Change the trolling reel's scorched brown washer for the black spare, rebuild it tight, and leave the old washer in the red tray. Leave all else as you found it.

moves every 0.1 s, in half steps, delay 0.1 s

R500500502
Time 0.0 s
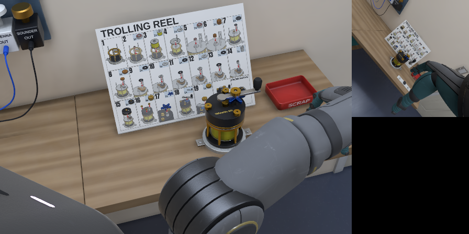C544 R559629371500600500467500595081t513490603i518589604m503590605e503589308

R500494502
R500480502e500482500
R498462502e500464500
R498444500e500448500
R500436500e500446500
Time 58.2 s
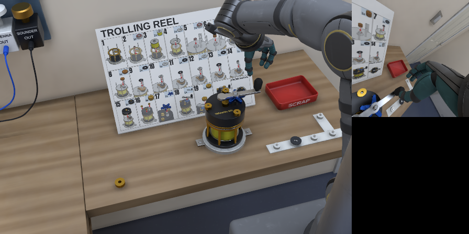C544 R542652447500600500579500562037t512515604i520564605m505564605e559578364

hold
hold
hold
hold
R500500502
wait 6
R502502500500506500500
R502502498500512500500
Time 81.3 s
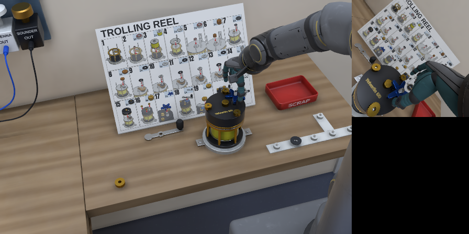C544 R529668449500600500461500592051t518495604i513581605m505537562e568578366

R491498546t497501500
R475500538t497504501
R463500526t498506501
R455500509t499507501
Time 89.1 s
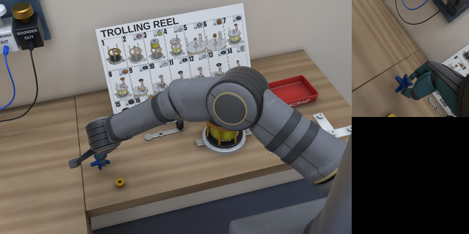C544 R440696414501600500461500592009t512523604i513553605m505537553e519611373

R500538500t502512497i501488497
R500520502t502508498i501492498
Rt502506499i501494499
Ri501493498m500500501
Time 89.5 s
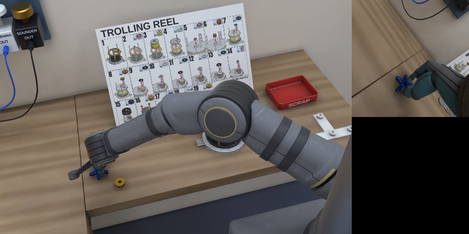C544 R438704414500600500461500592010t513523604i513553606m505537553e516616372

Rt500507499
hold
hold
Rt500504499i500497499
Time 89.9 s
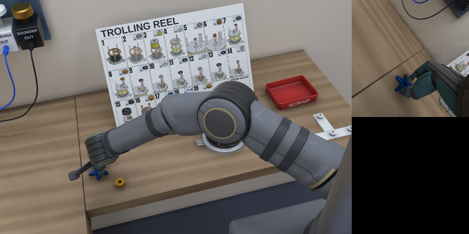C544 R438705414500600500461500592011t513522605i513554606m506537554e516616372

Rt501500500i501500500
Rt500499500i500501500
Rt500498500i500501500
Rt500497500i500502500
Rt500497500i500503500
Rt500492500i500510500m500499502
Rt500491500i500511500m500500505
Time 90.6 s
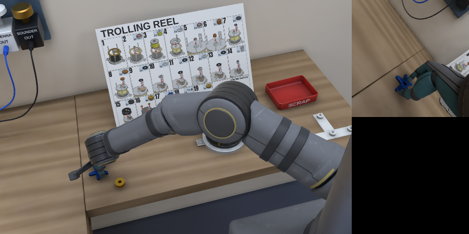C544 R438705414500600500461500592016t513519605i513557606m505537554e516616372

Rt500494500m500499506
Rm500500505
Rm500500504
hold
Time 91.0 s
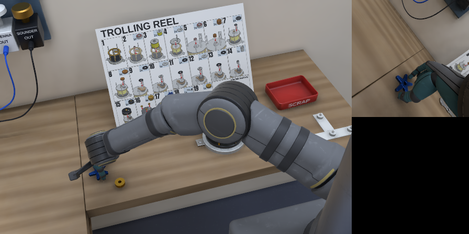C544 R438705414500600500461500592027t513512605i513567606m505537561e516616372

R502494500
R502484500
R502470500
R502456502
R502450502
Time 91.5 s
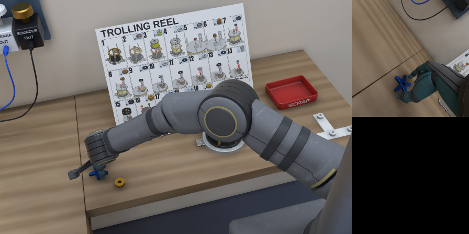C544 R438702414500600500461500592028t513512605i513567606m505537562e517614372

R502456502
R502470500
hold
R500492500
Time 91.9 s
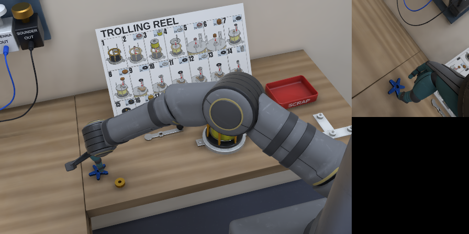C544 R438695414500600500461500592028t513512605i513567606m505537562e518611372

hold
hold
R502500502
hold
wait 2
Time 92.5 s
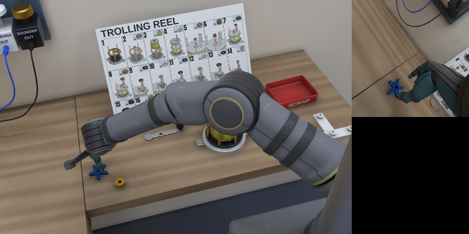C544 R438695414500600500461500592028t513512605i513567606m505537562e518611372

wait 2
Rt500499500i500501500m500500501
Rt500495500i501507500m499501510
Rt500487500i504515500m499509527
Rt500481499i505518499m499533540
Rt500482498i505516498m501550533
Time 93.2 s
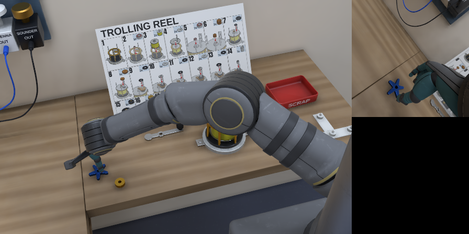C544 R438695414500600500461500592049t513501605i516580606m504544588e518611372

Ri504509498m501541516
Rm501526502
Rm500511500
Rm500506500
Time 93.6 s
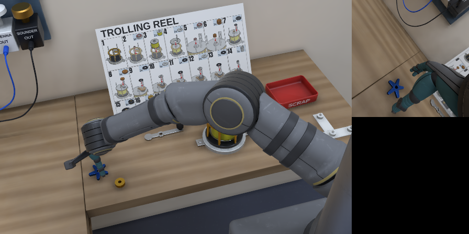C544 R438695414500600500461500592081t513490603i520589604m505586605e518611372

Rm500502500
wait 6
R515488506t500510501i500490501m500494500e513488508
R530472510t500516501i500484501m500488500
R555446518t500516501i500485501m500488500
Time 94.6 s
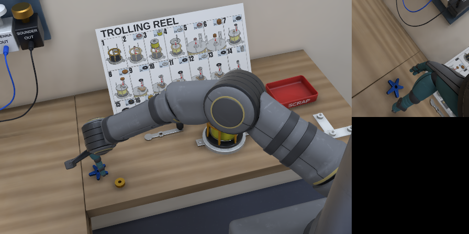C544 R440693415500600500461500592072t513498604i520581605m505584605e520609373

R574426523t500513500i500487500m500488500
R589412527t500513500i500487500m500488500
R593408528t500513500i500488500m500488500
R596406530t500513500i500488500m500488500
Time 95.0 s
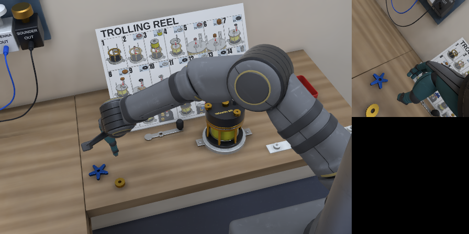C544 R453680419499600501461499592041t513514605i520564605m505569605e531595372

R596406530i500495500m500488500
R598406530t500502500i500495500m500495500
R598406530t500502500i500498500m500495500
R596406530i500498500m500499500
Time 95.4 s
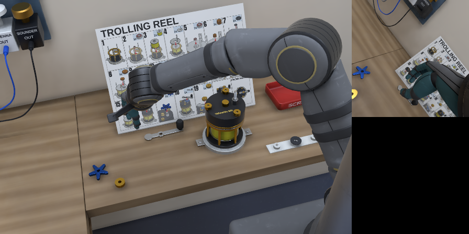C544 R469665423499600501461499592025t513521605i520557605m505559605e545584368

R591410529t500507498i500496499m500497499
R576424523t500501500i500499500m500499500
R557444518i500501500m500499500
R532468511
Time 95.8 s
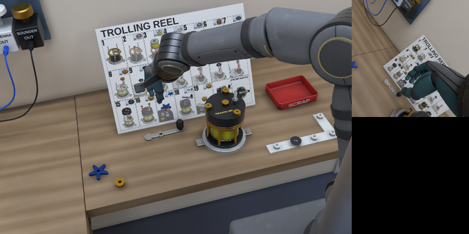C544 R482652427499600501461499592021t513523604i520555605m505557605e555578361

hold
hold
hold
hold
hold
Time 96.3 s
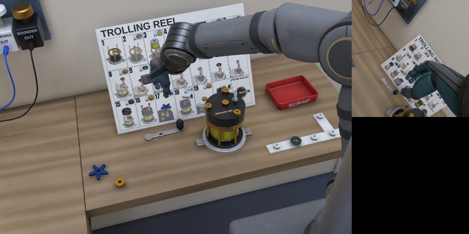C544 R484650428500600500461500592022t513522605i520557605m505557605e556577360

hold
R502500502498504500500
R505504503492516499500e498504516
R507512505486532500500
R511518508480552501500e490518542
R518520513476574500500e486526553
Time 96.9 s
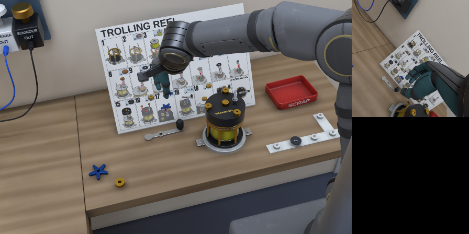C544 R485651428500600495471504596022t513522605i520557605m505557605e556578362

R527520520476594500500e485536563
R538518525477610497500e482542569
R548514525485622496500e483550573
R559508528493630493500e485556573
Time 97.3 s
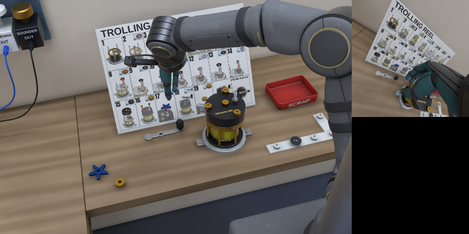C544 R490655431492598482533519592022t513522605i520557605m505557605e553585375

R569502526500632488500e488560571
R575498525506628483500e489562564
R578494521509618478500e490560556
R573494515513604478500e493554548
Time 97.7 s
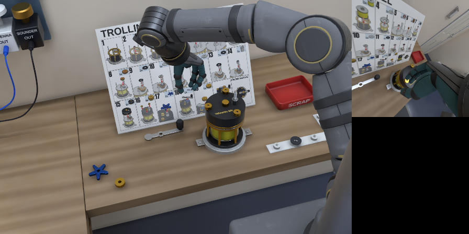C544 R502655436490599491589513545022t513522605i520557605m505557605e551595386

R564492509513584478500e495546537
R547494505509560480500e496536527
R531496501506536487500
R514498500
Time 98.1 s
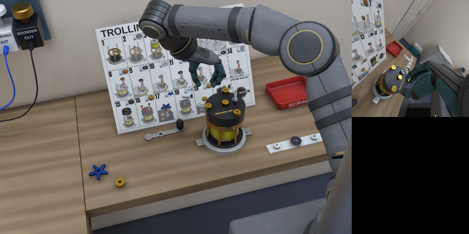C544 R511654437499600500600501506022t513522605i520557605m505557605e551601391

hold
hold
hold
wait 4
R500512500
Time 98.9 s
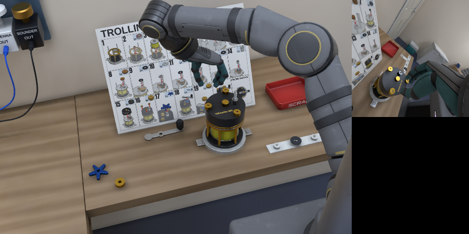C544 R511654437500600500600500504022t513522605i520557605m505557605e551601391

R500528498e493498497
R500554498e487498494
R502574498e483500492
R502578500e481506497
